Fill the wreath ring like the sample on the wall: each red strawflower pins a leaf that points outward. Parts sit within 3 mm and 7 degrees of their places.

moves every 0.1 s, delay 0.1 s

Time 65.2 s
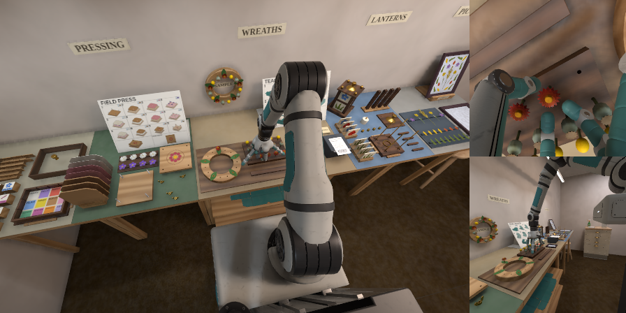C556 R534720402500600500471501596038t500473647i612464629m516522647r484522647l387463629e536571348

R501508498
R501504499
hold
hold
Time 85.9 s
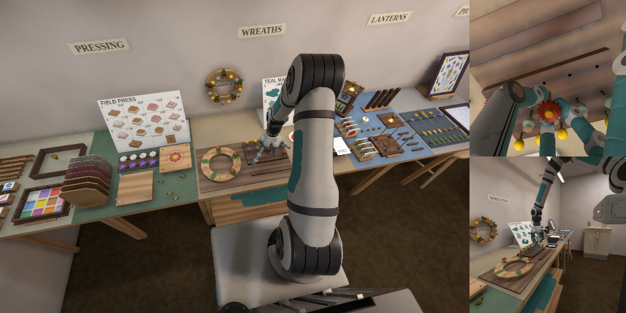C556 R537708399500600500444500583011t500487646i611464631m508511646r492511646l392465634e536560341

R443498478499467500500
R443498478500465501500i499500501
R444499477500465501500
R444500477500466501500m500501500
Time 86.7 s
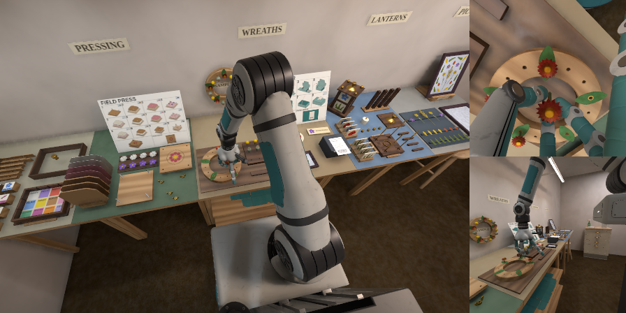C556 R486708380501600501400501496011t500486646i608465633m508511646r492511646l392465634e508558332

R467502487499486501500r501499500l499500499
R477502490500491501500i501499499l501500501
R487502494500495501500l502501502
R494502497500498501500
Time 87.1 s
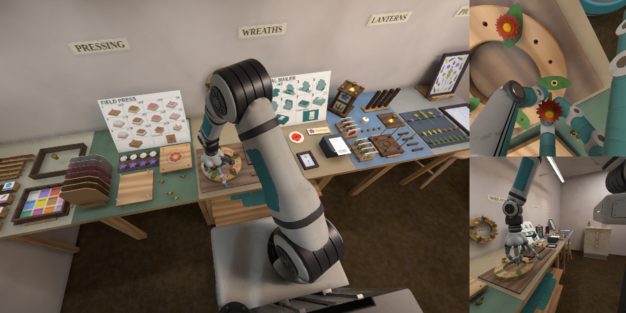C556 R473709374501600500403501476010t500487646i608465634m508511646r492510646l390464632e502560330

Rr500501500l500501500
Rt500499500i501500499m500501500l499500499
Ri502500498l498499498
hold
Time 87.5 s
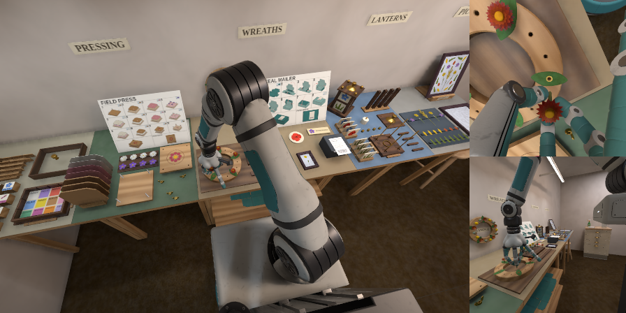C556 R471710374500600500403500475010t500487646i608465633m508511646r493510646l393466634e501560330

hold
R507505498t500501500m499499500r500499500
R512511497i502499498l499500499
R509512498
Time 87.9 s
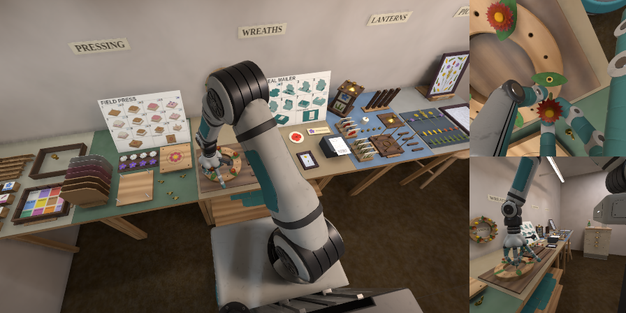C556 R473712374500600500403500475011t500487646i607465634m508511646r492511646l392465633e502561331

R503510499
R500507499
R499504499i503499497r500501500l497499497
R499502500t500499500i504499497m500501500
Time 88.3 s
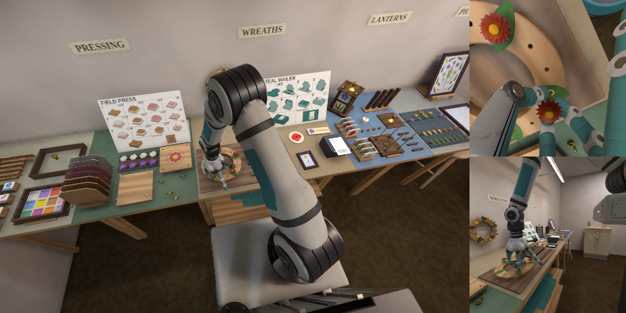C556 R474716373500600500403500475009t500488646i606465635m508510646r492510646l394466635e501564333

Rl496498496
R501501500
R501501499i504499497
Rl495499496
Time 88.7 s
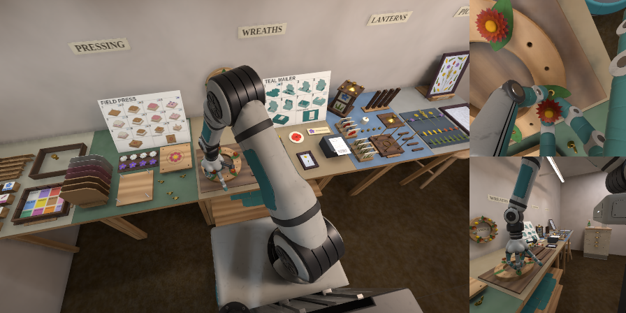C556 R474717374500600500403500475011t500487646i609465633m508511646r492511646l394465635e500565333

Rt500501500m500499500
Ri500500499r500499500l497499497
Ri498500501
R501500499
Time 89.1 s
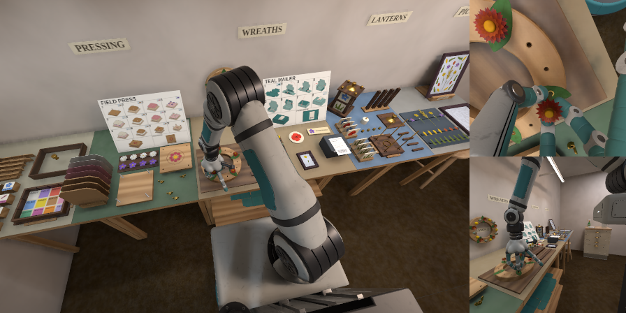C556 R474717374500600500403500475010t500487646i610465632m508511646r492511646l390464632e500565333

R499503499t500497500i501500500m502503500r498503500l499500499
R498505499t500490501i502499498m505508501r495508501l498499498
R499506499t500487501i503499497m507511501r493511501l497499498
R500505499t500489500m506509500
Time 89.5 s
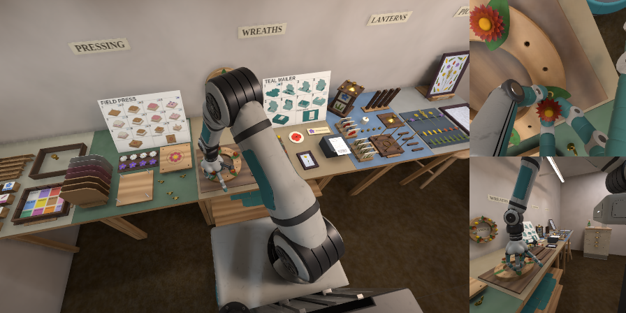C556 R473720373500600500403500475025t500479647i610464632m512516647r488516647l389464630e499567334

R500502499t500494500i502499498r496506500
Ri502499498
Rr499501500
Ri504499496
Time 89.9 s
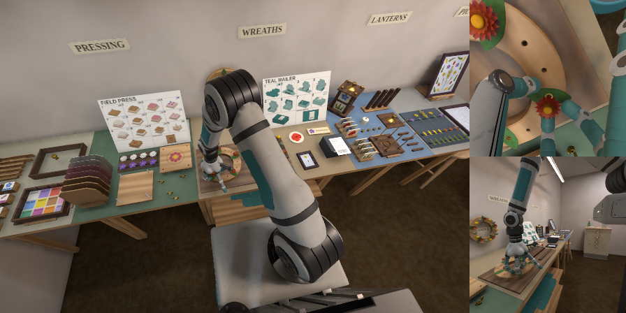C556 R472720373500600500403500475037t500473647i609464633m515522646r484522647l387463629e499567334

R501498500
R501491500
R502481499i503499498
R503470500
R509465502i504499496
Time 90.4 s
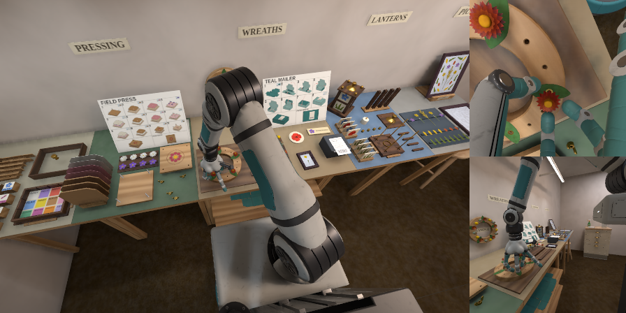C556 R473713374500600500403500475038t500473647i610464632m515522646r484522647l387463629e501562331

R529474509i503499498
R550488517
R559496521
R560499521
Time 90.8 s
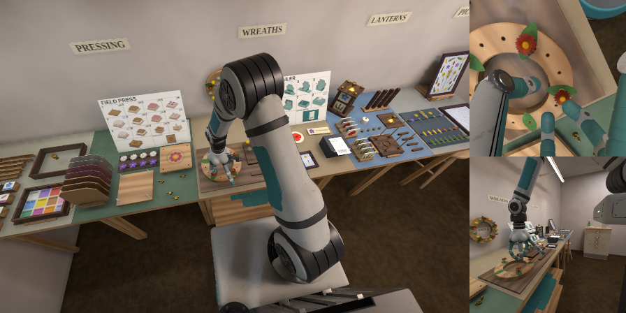C556 R488706379500600500403500475038t500473647i613463629m515522646r484522647l387463629e513556332

R559499521
R559499520
R560499520
R560499521
